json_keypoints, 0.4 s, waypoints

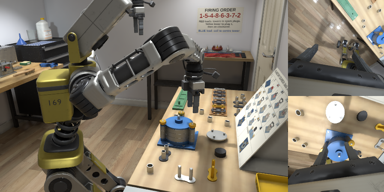R 456 -105 967, 0 0 -100, -7 -100 0, 54. L 339 340 1229, 0 0 -100, 0 -100 0, 110. Base. Camera 54 -972 1366, 21 91 -35, 97 -24 -3
{"right": {"points": [456.3, -105.0, 1086.7, 459.0, -68.5, 966.6, 453.7, -142.2, 966.8]}, "left": {"points": [338.4, 340.3, 1349.5, 338.7, 275.3, 1229.5, 338.4, 405.3, 1229.5]}, "base": [0.0, 0.0, 0.000]}

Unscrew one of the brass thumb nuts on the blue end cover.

{"right": {"points": [441.2, -62.7, 1084.8, 467.2, -37.0, 964.7, 414.0, -88.3, 964.9]}, "left": {"points": [338.2, 339.7, 1349.4, 338.5, 274.7, 1229.4, 338.3, 404.7, 1229.4]}, "base": [-0.6, 0.0, 0.000]}
